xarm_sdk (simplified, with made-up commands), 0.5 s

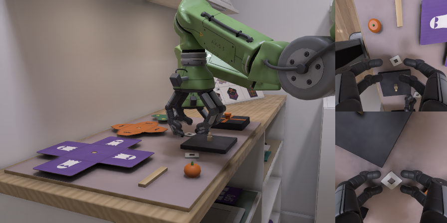R 462 -148 868, 1 0 -100, 86 51 0, 38, tips 18 -27 131, 18 27 130, -18 27 130, -18 -27 130. L 368 55 946, 0 0 -100, 99 -16 0, 41, tips 18 32 135, 18 -24 130, -18 -24 130, -18 24 130. Base. Camera 106 732 1124, 43 -88 -18, -90 -44 -2
right.set_servo_cartesian([462.5, -147.9, 868.0, 179.7, 0.2, 120.8])
right.set_gripper_position(256)
right.move_thumb(18.4, -27.2, 130.5)
right.move_index(18.4, 26.8, 130.4)
right.move_middle(-18.4, 26.8, 130.4)
right.move_ring(-18.4, -26.7, 130.3)
left.set_servo_cartesian([367.6, 55.4, 946.3, -179.7, 0.1, 81.0])
left.set_gripper_position(275)
left.move_thumb(18.4, 32.5, 135.5)
left.move_index(18.4, -24.4, 129.7)
left.move_middle(-18.4, -24.4, 129.7)
left.move_ring(-18.4, 24.4, 129.7)
base.move(0.0, 0.0, 0.0)

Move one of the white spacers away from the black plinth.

right.set_servo_cartesian([462.6, -148.0, 868.3, 179.7, 0.2, 120.8])
right.set_gripper_position(180)
right.move_thumb(18.4, -22.2, 130.5)
right.move_index(18.4, 19.8, 130.4)
right.move_middle(-18.4, 19.8, 130.4)
right.move_ring(-18.4, -19.7, 130.4)
left.set_gripper_position(259)
left.move_thumb(18.4, 27.6, 130.6)
left.move_index(18.4, -26.9, 130.7)
left.move_middle(-18.4, -26.9, 130.7)
left.move_ring(-18.4, 26.9, 130.7)
base.move(0.1, 0.0, 0.0)
